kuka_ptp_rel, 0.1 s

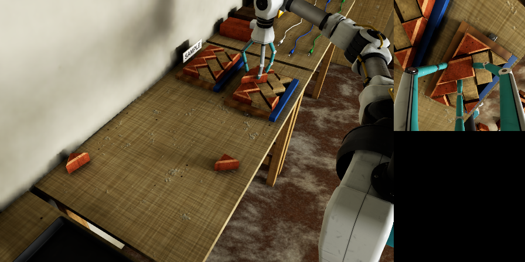R joints 89 74 -68 66 -98 101 -16, 555 -593 74, 0 0 -100, -99 -11 0, 60, tips 0 -42 200, 37 24 200, -20 12 202. Torso joints 233. Base. Camera 110 427 774, 43 -59 -69, -81 -59 0

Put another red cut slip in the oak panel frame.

PTP_REL {A1 -0.18, A2 0.03, A3 -0.03, A4 0.04, A5 0.06, A6 -0.20, A7 0.02}
GRIP(44.7)
